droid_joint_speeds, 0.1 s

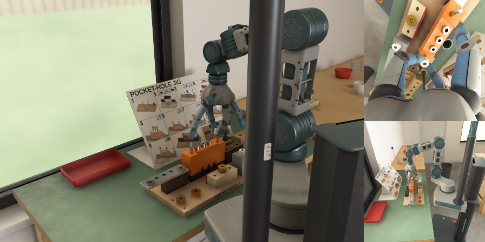R joints 29 -53 -11 125 0 66 16, 443 26 144, 0 0 -100, 99 14 0, 15, tips 0 -16 157, 97 0 156, 0 18 157, -97 0 156. Torso joints 583. Base. Camera -545 454 609, 89 -27 -37, -31 -95 -4

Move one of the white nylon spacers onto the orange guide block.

[0.00, 0.00, 0.03, 0.06, 0.00, -0.09, 0.00, 1.00, 0.000, 0.000, 0.000, 0.000, 0.000, 0.000, 0.000, 0.000, 0.000, 0.000, 0.000, 0.000, 0.000, 0.000, 0.000, 0.00]
